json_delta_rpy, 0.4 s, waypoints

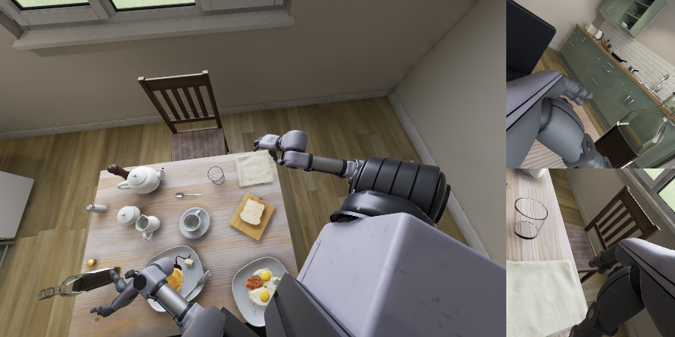R 337 -376 176, 0 0 -100, 100 0 0, 96, tips 15 -12 123, 26 105 124, 5 106 125, -16 106 122, -40 102 103. L 537 415 162, 89 39 -26, 40 -92 0, 96, tips 15 12 123, 26 -105 124, 5 -106 125, -16 -106 122, -40 -102 103. Base. Camera 191 -47 902, 20 -30 -93, -83 -55 0

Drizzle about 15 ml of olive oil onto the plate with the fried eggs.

{"right": {"position": {"x": -0.2, "y": 0.3, "z": -45.2}}, "left": {"position": {"x": 0.1, "y": -0.1, "z": -45.0}, "rotation": {"roll": 0.1, "pitch": 0.1, "yaw": 0.0}}}
